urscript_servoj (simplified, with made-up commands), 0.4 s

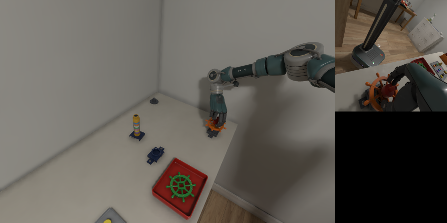R joints 29 94 -67 61 -42 89 36, 244 -597 82, 0 1 -100, -15 99 1, 42, tips 15 18 124, 24 75 125, 6 75 125, -10 42 59, -22 41 53. Torso joints 703. Base. Camera 493 10 567, 1 -80 -60, -100 -6 7
servoj([0.5108, 1.6453, -1.1629, 1.0730, -0.7330, 1.5496, 0.6312])
rq_move(142)
set_thumb([0.015, 0.018, 0.124])
set_index([0.024, 0.075, 0.125])
set_middle([0.006, 0.075, 0.125])
set_ring([-0.010, 0.042, 0.059])
set_little([-0.022, 0.041, 0.053])
set_torso([0.703])
set_base([0.000, 0.000, 0.0000])

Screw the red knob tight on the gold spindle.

servoj([0.5653, 1.5738, -1.0321, 1.2663, -1.3750, 1.7694, 0.0745])
rq_move(133)
set_thumb([0.016, 0.016, 0.124])
set_index([0.024, 0.076, 0.125])
set_middle([0.006, 0.076, 0.125])
set_ring([-0.010, 0.041, 0.065])
set_little([-0.022, 0.040, 0.058])
set_base([0.000, 0.000, -0.0003])
